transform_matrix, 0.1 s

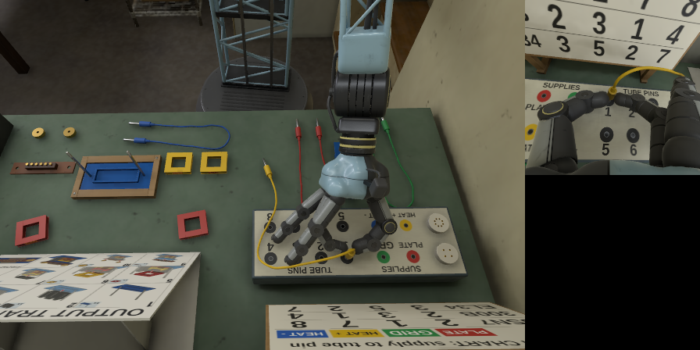R 950 319 96, 77 5 -64, 13 -99 8, 7, tips 0 -18 159, 30 108 170, 0 13 161, -30 126 156. Camera 1130 193 678, -48 -7 -88, -12 99 -2
matrix: 0.624 0.131 0.771 0.950 0.144 -0.988 0.051 0.319 0.768 0.079 -0.635 0.096; gripper: 0.007; thumb: 0.000 -0.018 0.159; index: 0.030 0.108 0.170; middle: 0.000 0.013 0.161; ring: -0.030 0.126 0.156

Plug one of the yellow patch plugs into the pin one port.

matrix: 0.725 0.134 0.676 0.952 0.160 -0.987 0.024 0.319 0.670 0.090 -0.737 0.104; gripper: 0.014; thumb: 0.000 -0.022 0.158; index: 0.030 0.113 0.166; middle: 0.000 0.018 0.161; ring: -0.030 0.125 0.156
